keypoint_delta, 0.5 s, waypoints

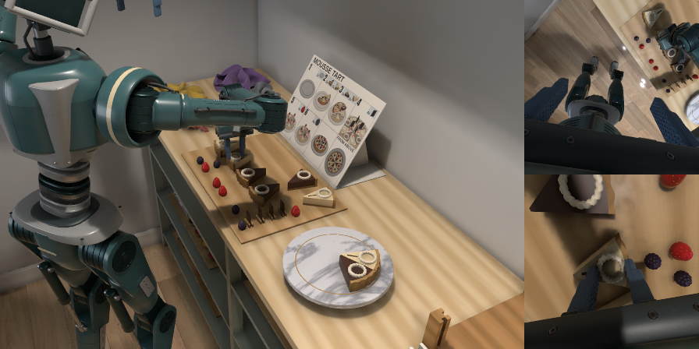R -89 873 1383, 0 100 -1, -93 -1 -36, 35. L -333 408 1381, 0 100 0, 90 0 -43, 110. Base. Camera 928, 0 57 82, 100 0 0

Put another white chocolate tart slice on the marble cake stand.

R533440431495500505508500497 L500500500
